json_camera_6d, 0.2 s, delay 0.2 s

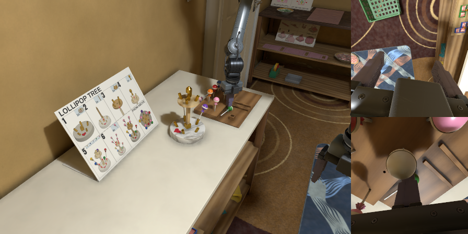R 270 -70 1448, -1 82 57, 94 -19 30, 0. L 373 163 655, -1 82 57, -68 -42 60, 94. Base. Camera 814, 1 -82 -57
{"right": {"position": [0.270, -0.070, 1.448], "rotation": [-0.352, -0.539, 0.765, 0.936, -0.191, 0.296], "gripper": 0.000}, "left": {"position": [0.373, 0.163, 0.655], "rotation": [-0.732, 0.386, -0.562, -0.682, -0.421, 0.598], "gripper": 0.094}, "base": [0.000, 0.000, 0.000]}

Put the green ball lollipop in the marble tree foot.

{"right": {"position": [0.287, -0.062, 1.439], "rotation": [-0.352, -0.539, 0.765, 0.936, -0.191, 0.296], "gripper": 0.000}, "left": {"position": [0.373, 0.163, 0.655], "rotation": [-0.732, 0.386, -0.562, -0.682, -0.421, 0.598], "gripper": 0.094}, "base": [0.000, 0.000, 0.000]}
